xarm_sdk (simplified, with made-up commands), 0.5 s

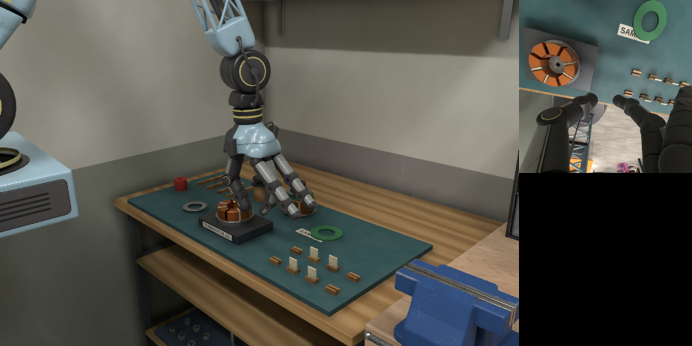R 540 -91 118, 1 -5 -100, 25 -97 5, 26, tips 0 -26 176, 30 122 159, 0 23 179, -30 122 159. Camera -25 -826 497, 59 74 -32, 78 -63 -3
arm.set_servo_cartesian([539.9, -91.4, 117.6, 177.0, 0.3, 14.2])
arm.set_gripper_position(143)
arm.move_thumb(0.0, -25.8, 176.0)
arm.move_index(30.3, 121.9, 159.5)
arm.move_middle(0.0, 23.1, 178.6)
arm.move_ring(-30.3, 122.5, 159.0)

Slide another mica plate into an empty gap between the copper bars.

arm.set_servo_cartesian([529.7, -204.8, 92.5, 176.5, 0.1, 3.5])
arm.set_gripper_position(142)
arm.move_thumb(0.0, -25.6, 176.0)
arm.move_index(30.3, 126.1, 155.3)
arm.move_middle(0.0, 23.0, 178.6)
arm.move_ring(-30.3, 125.0, 156.6)
